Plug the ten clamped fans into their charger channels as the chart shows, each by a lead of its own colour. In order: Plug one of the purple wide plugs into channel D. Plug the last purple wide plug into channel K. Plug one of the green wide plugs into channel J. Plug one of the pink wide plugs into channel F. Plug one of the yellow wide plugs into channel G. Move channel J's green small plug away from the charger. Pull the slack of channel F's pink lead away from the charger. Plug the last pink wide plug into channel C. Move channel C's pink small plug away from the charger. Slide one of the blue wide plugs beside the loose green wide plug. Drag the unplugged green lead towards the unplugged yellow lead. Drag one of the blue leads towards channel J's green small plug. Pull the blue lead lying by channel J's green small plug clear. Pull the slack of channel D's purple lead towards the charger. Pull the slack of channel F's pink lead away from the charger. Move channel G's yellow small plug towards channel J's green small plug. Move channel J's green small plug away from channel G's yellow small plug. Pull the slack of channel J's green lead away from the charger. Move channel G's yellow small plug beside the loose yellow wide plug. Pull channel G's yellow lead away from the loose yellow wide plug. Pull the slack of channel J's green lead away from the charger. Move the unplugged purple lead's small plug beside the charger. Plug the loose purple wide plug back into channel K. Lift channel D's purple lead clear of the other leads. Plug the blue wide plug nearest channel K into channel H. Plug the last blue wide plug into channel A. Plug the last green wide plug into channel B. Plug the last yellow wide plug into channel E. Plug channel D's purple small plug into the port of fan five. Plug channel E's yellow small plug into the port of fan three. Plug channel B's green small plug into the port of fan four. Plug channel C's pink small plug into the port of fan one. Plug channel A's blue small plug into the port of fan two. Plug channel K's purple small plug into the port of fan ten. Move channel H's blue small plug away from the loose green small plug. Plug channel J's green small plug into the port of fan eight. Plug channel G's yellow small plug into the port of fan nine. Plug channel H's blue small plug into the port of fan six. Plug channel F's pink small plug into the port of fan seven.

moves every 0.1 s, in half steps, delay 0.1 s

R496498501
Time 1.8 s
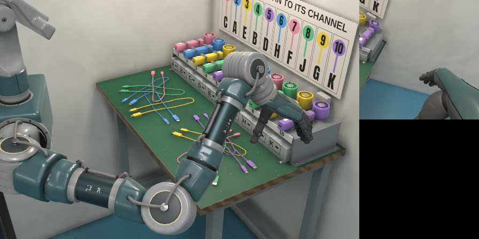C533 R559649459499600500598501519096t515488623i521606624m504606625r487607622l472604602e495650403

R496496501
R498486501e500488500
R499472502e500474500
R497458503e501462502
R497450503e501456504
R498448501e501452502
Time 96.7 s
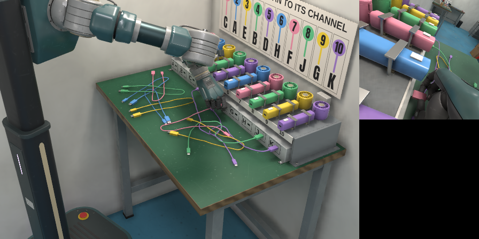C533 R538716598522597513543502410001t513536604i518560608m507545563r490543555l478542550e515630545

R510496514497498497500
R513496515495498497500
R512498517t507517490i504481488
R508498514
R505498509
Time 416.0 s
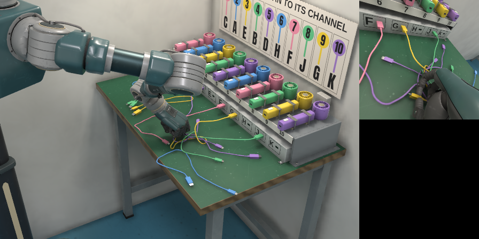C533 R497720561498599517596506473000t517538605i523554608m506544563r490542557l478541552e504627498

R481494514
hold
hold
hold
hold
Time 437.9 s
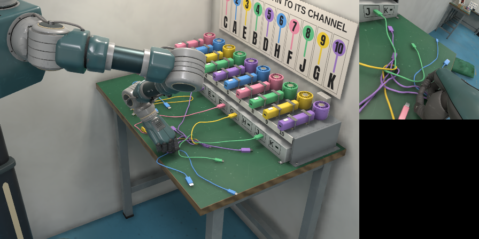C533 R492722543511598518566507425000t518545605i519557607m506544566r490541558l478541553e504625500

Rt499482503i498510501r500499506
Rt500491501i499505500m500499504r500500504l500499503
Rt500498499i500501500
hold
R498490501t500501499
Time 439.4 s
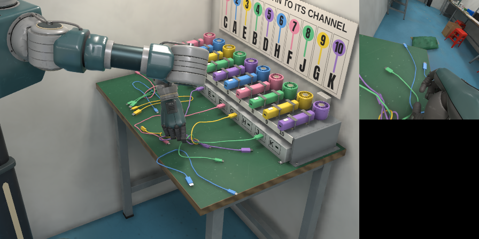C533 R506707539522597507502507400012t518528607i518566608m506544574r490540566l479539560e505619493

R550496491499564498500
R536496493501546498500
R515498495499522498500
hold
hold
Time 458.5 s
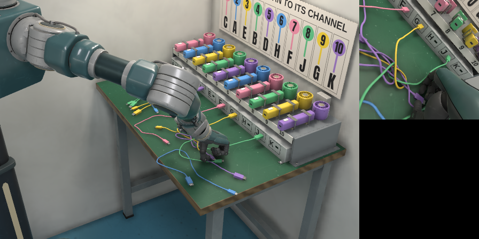C533 R528723531502600492578504562005t517532607i518562608m507543574r490540566l479539560e497617460

Ri501495500
Rt500502500i500495501
Rt500499500i500499500
Rt501504498i501496498m500500499r500500499l500500499
R495504497t501508496i501493496m500500497r500500497l500500497
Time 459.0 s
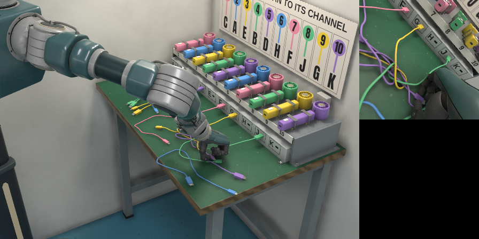C533 R528723531502600492578504562003t517533607i518558608m507543574r490540566l479539560e497617460

Rt501509496i501491496l501500497
Rm500500497r500500497
Rm500500497r500500497l501501497
Rm500500497
Rt501509496m500500497r500500497l500500498
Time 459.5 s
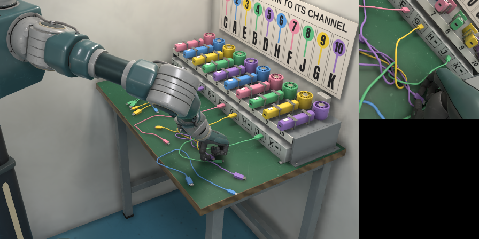C533 R528723531501600492578504562001t518534606i518557608m507544569r490540562l479539555e497617460

Rm500500497r500500497l500500498
hold
R497498497m500500497r500501498l500501498
R496494495
R498490494
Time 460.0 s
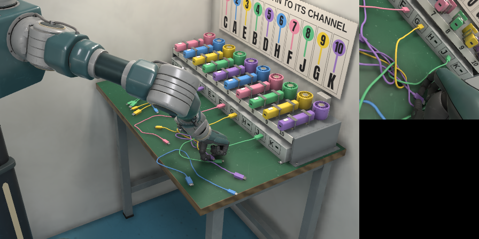C533 R528723531501600492578504562001t518534607i518557608m507544565r491540558l479540552e497617460

R498486494t501509495i502491495m500501498r499501499l500501499
R502484491500502500500
R503486489
R504486484500504500500r500501499
R503488482500504500500
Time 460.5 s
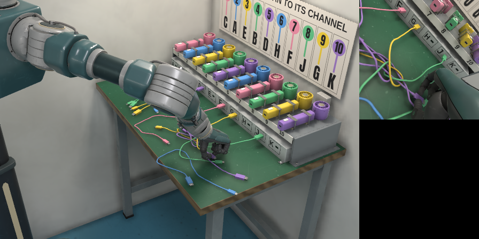C533 R528720529501600492579504561002t518534607i519557608m507545562r490541557l478541551e495616457

R504488480500504500500
R506490479500504500500
R508492477
R508496477500502500500
R507496475499502498500
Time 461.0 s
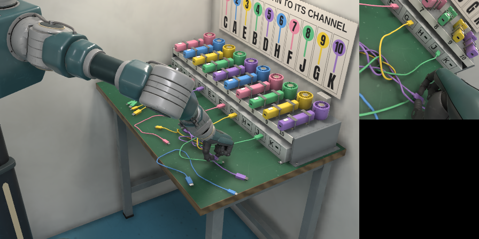C533 R530718524501600492581504559002t518534607i519557608m507545562r490542556l478541551e493614453

R507496475499504498500
R507494475
R506496477500502500500
R502496485
R499498496
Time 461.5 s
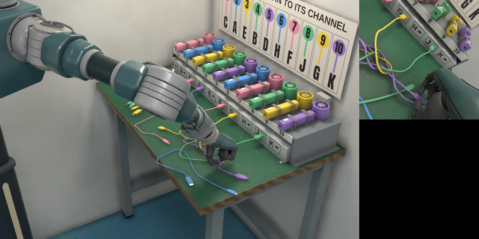C533 R533717517501600492582504557002t518534607i519557608m507545562r490542556l478541551e491613449

hold
hold
hold
hold
hold
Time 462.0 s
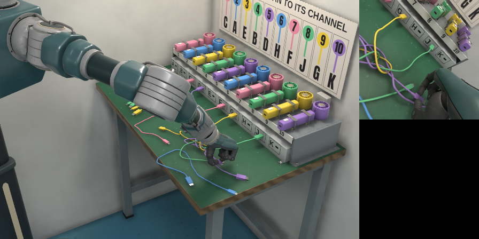C533 R533717517501600492582504557002t518534607i519557608m507545562r490542556l478541551e491613449

hold
hold
R503496489502502501500
R508494477507504502500
R510492470507504504500
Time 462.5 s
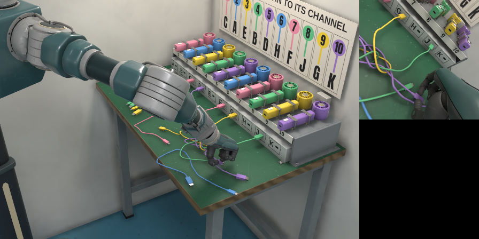C533 R533717516500600493583504556002t518534607i519557608m507545562r490542556l478541551e490612448

R510494470507502504500
R510494472506502505500
R508494472506504505500
R509492474506504505500
R508492472507504504500
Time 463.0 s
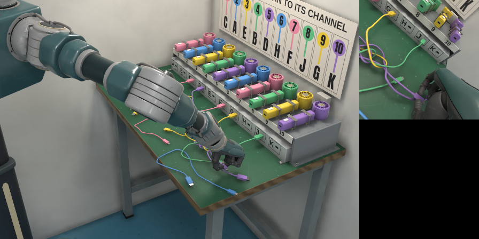C533 R536715509496600499584504554002t518534607i519557608m507545562r490542556l478541551e487611444

R508494472507504504500
R508494472506504505500
hold
R501496496502500501500
hold
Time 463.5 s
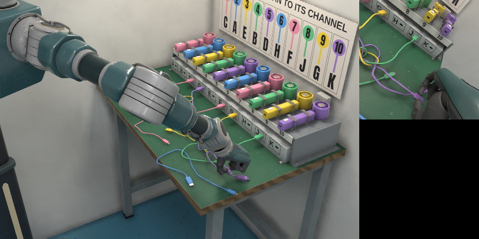C533 R539714503493600503586504552002t518534607i519557608m507545562r490542556l478541551e484609440

hold
hold
hold
hold
hold
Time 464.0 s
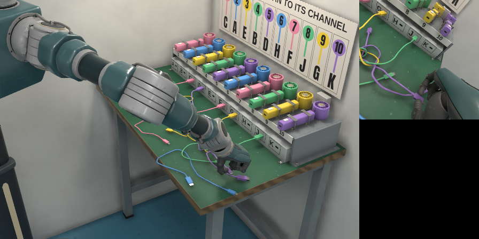C533 R539714503492600504585504552002t518534607i519557608m507545562r490542556l478541551e484609440

hold
hold
hold
hold
hold
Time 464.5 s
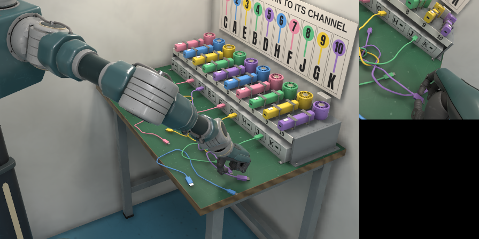C533 R539714503492600504585504552002t518534607i519557608m507545562r490542556l478541551e484609440

hold
hold
hold
hold
R496500499
